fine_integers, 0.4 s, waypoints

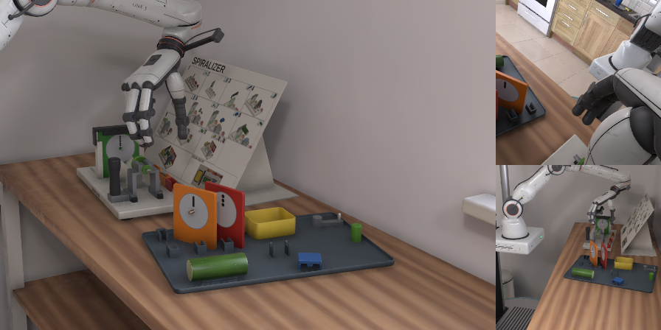R 584 101 1002, 4 -22 -97, -90 -44 6, 94, tips 21 4 177, 34 121 178, 9 117 178, -14 57 94, -30 55 85. Base. Camera 6 -1528 1450, 42 86 -29, 90 -43 2
58396,10073,100200,25190,-15631,2213,9350,2121,442,17708,3353,12116,17830,855,11728,17823,-1407,5696,9405,-3012,5528,8461,0,0,0

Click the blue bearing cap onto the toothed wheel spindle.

60472,4809,100572,27398,-11747,1635,6201,2118,2165,17696,3355,10224,17839,853,10329,17824,-1414,5690,9335,-2967,5527,8456,-1,-5,3
